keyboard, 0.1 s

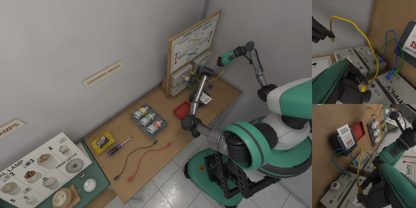R 437 787 864, -25 75 61, -78 22 -59, 2, tips 15 33 124, 16 55 125, 7 45 62, -10 43 56, -22 42 51. L 257 837 802, -56 70 43, -75 -22 -63, 5, tips 14 -30 124, 17 -56 124, 6 -44 74, -10 -40 66, -22 -39 60. Base. Camera 1053, -3 84 55, 100 4 0

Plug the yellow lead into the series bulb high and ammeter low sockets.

R> x1 L> a1 r1 s1 z9 index 0 -2 0
